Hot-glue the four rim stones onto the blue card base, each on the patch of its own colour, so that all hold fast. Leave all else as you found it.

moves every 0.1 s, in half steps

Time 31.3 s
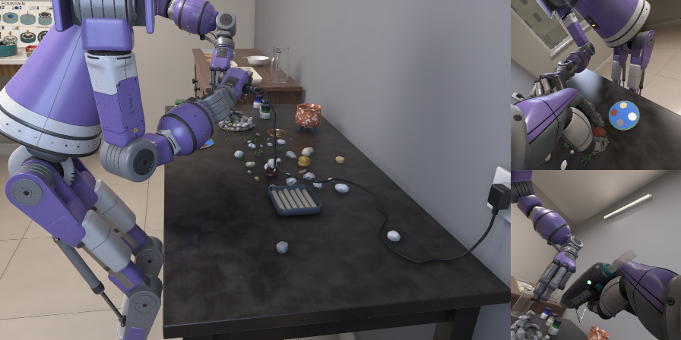C523 R493575588522546586528413540000t517537623i521548624m504543623r488567621e436589476 L475585615499600502508498600018t516477624i524446625m506443625r490457555e411518645

R534508428502504514500e509500438 L530510479500476500500
R542510416504508520500 L534512474500472500500
R544514410506512525500 L535514472501468498500
R547516405504512529500e483494448 L540516470501464498500
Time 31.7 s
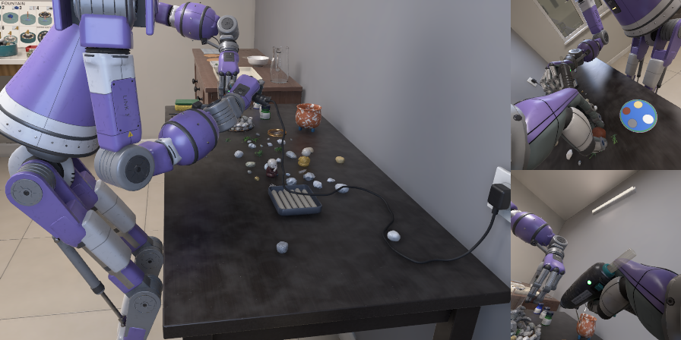C523 R501578570521547586542416536000t517537623i521548624m504543623r488567621e436589464 L482587610499600502487498599018t516477624i524446625m506443625r490457555e412525644

R549516406504512529500 L541516468501462498500t500487497
R549516404504512529500 L544516468498462499500t500488497
R549516406504512529500 L541514468498464499500t500486497i498505498
R549516404504514529500e493488453 L541516468501464498500t500488497
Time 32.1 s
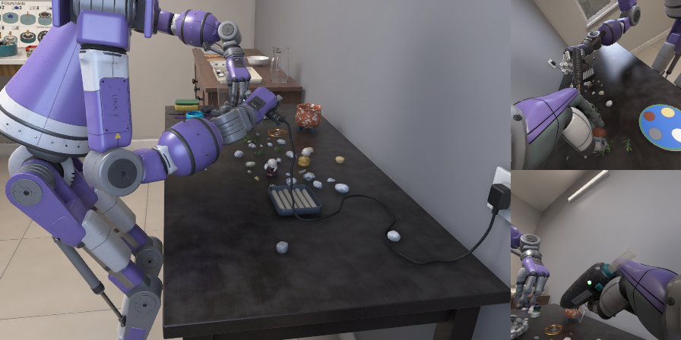C523 R511581550518548586561426529000t517537623i521548624m504543623r488567621e434587454 L491591603499600501461499592017t516476624i524446625m506443625r490457555e414533642

R549514406504514529500 L541516468501464498500t500487497
R549514406504512529500 L541516468498464499500
R548516407504512529500 L541514468498464499500t501486497
R549516406504512529500e508482455 L544514468501462498500t500488498i499504499
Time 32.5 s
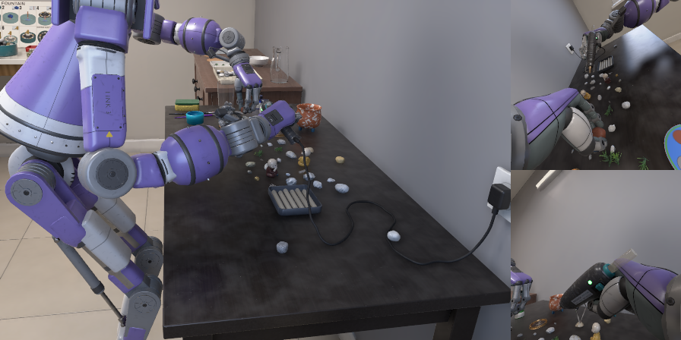C523 R521584531516548586577440520000t517537623i521548624m504543623r488567621e434584445 L499594597499600500438499579017t516476624i523446625m506443625r490457555e417540640

R547516405504512529500e510480454 L542516467501462498500i499505498
R548516403504512529500t502510496i499493497e514480456 L541516468501462498500t500486497i499506498
R549516406504514529500e515480458 L541516468500464500500t500484496m500507496
R546512411505512527500e521474455 L539514469500466500500i499506498m500508497
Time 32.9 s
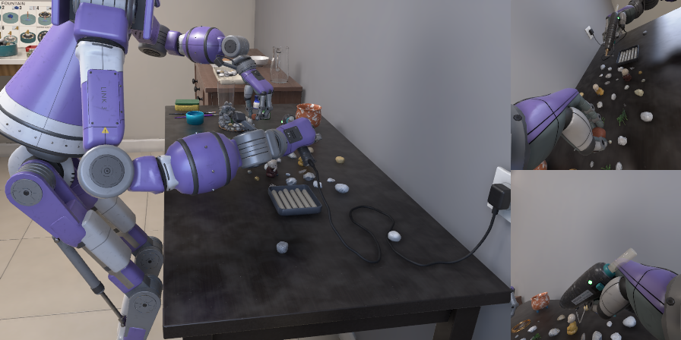C523 R531587511513548587590457510000t517538623i521548625m504543623r488567621e436580436 L508598590499600501420499559017t516476625i523446626m506443625r490457555e423550635

R538508427505510522500e541444418 L532512475499470497500t500485497m500507497
R529508443501508516500e543434412 L525508481501478498500t500487497i499506498
R524510449500508513500e532446436 L520508485500482500500t500489497i499505498m499507497
R522508453500506513500e521464464 L519508487500482500500
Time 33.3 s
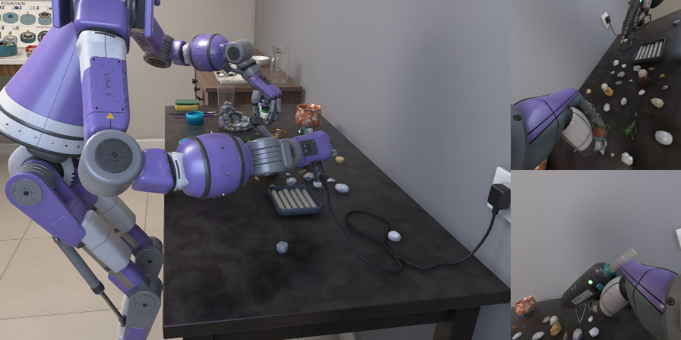C523 R538589498512547588595469504000t517538623i521548625m504543623r488567621e444569421 L514600585499600501410499544018t516476624i524446626m507442626r490457555e427557630

R531510439502508519500e523460464 L526510481500476500500
R539512421504510524500e531452462 L535512472501468498500
R543514412503512526500e533452462 L539514469501468498500
R540514419502510523500e531456471 L532512473501472498500t500487497
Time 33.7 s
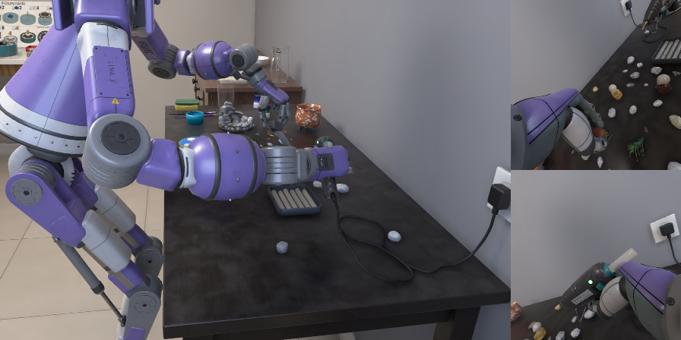C523 R546592483510546588599485496000t517538623i521548625m504543623r488567621e449561414 L521602580500600500403500525018t516476624i524446625m506443625r490457555e433564622

R535510430503508521500e531462477 L528510478500474500500t500488498
R530508441502508519500i499492497e529466480 L525510481500478500500
R520504461501506512500t502509497e518476489 L517506488500486500500
Re507490494 L506502496501494498500
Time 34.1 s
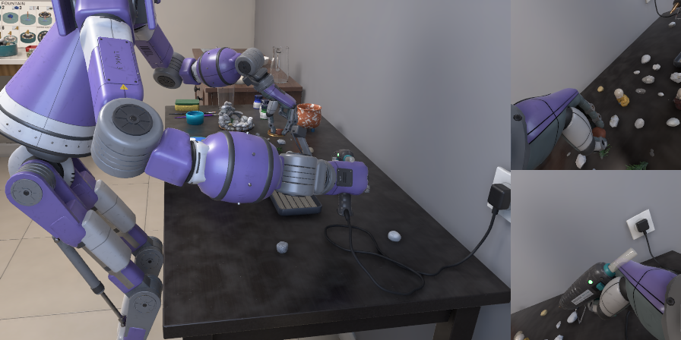C523 R552594470509545589600497491000t517538623i522548625m504543623r488567621e454555411 L526604577499600500400499510018t516476624i524446625m506443625r490457555e437569616

hold
Rt502510497i498491496
hold
hold
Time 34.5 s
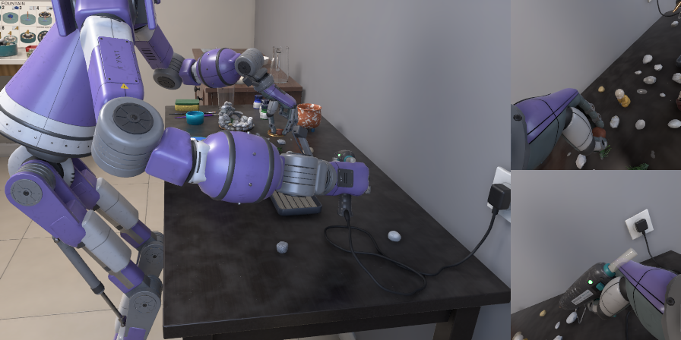C523 R552594470509546589600498491000t517537623i521548625m504543623r488567621e454554411 L526604577500600501400500509018t516476624i524446625m506443625r490457555e437569615

hold
Ri500492497
B498501500
B491506500
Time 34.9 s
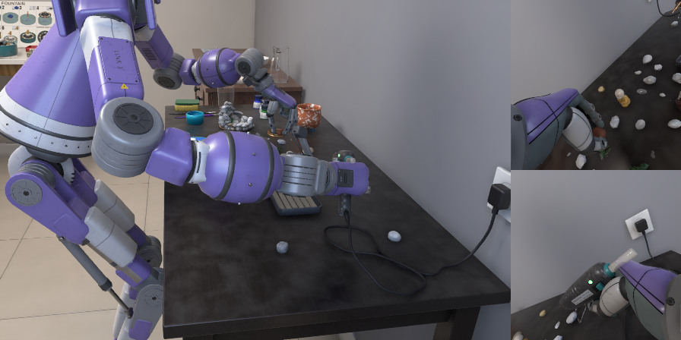C523 R552594471509546588600498491000t517538623i522548625m504543623r488567621e454554411 L526604577500600501400500509018t516476624i524446625m506443625r490457555e437569615

R498498499i498491496 B480513500
B469519500
L495496502498500499500 B460525500
L497498501 B452530500
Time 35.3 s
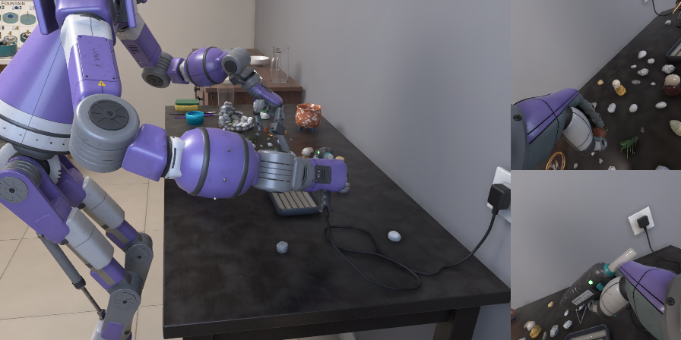C523 R542594475509546589600498491000t517538623i520548625m504543623r488567621e442555416 L516604581500600501400500509018t516476624i524446625m506443625r490457555e425569621

B447534501
B444536501
B443536501
B446534500
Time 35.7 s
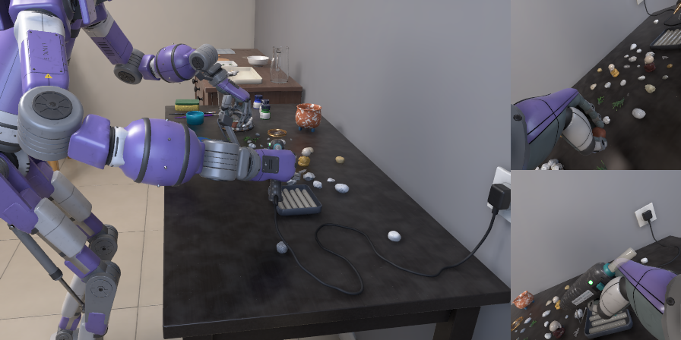C523 R514594487509546589600497491000t517538623i520548625m504543623r488567621e417555427 L488604593500600500400500509018t516476624i524446625m506443625r490457555e399569631

B450532500
B455528500
Rt502510497 B462524501
B472518500
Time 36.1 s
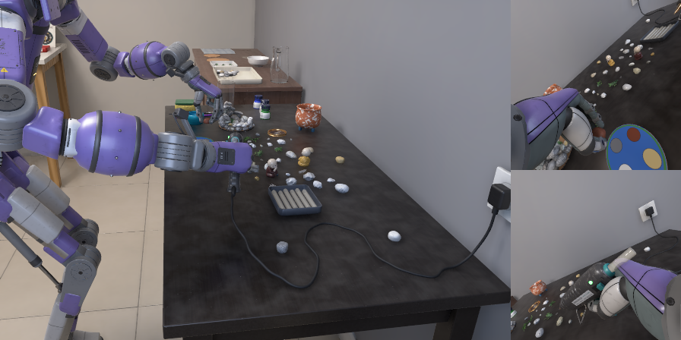C523 R493594495509546589600497491000t517538623i520548625m504543623r488567621e396555435 L467604602501600500400501509018t516476624i524446625m506443625r490457555e378569640

B483511500
hold
L504502497
hold
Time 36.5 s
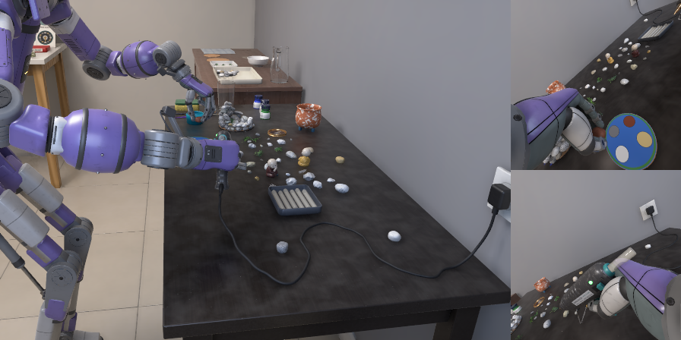C523 R488594497509546589600497491000t517538623i520548625m504543623r488567621e391555437 L462604603500600500400500509018t516476624i524446625m506443625r490457555e373569642

hold
hold
hold
hold
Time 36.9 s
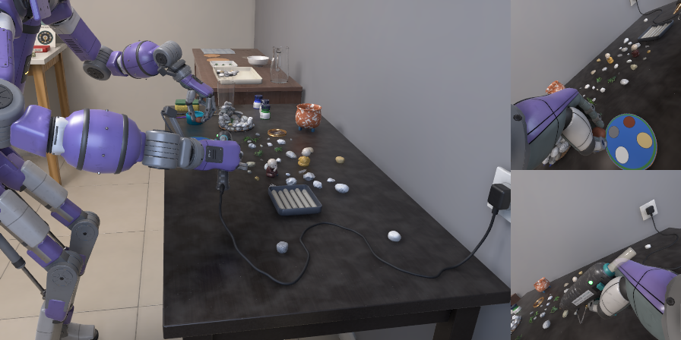C523 R489594497509546589600497491000t517538623i520548625m504543623r488567621e391555437 L463604603500600500400500509018t516476624i524446625m506443625r490457555e374569642

R500502500
R500522500
R498544499e503522517
R498560499e508524521
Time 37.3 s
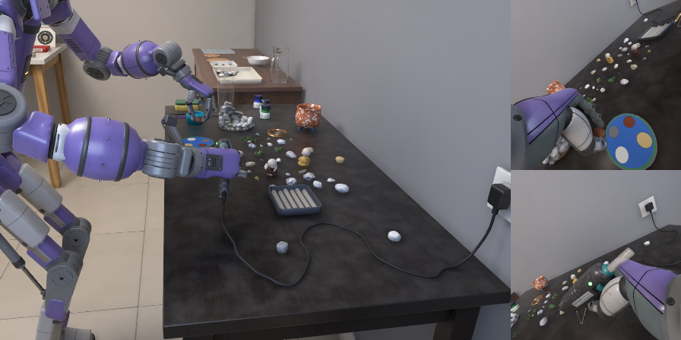C523 R489598497509545589600497491000t517538623i520548625m504543623r488567621e391557439 L462604603500600500400500509018t516476624i524446625m506443625r490457555e374569642

R500564500e510528527
R500558500e506532529
R500546500e503528526
R500536500e503520521
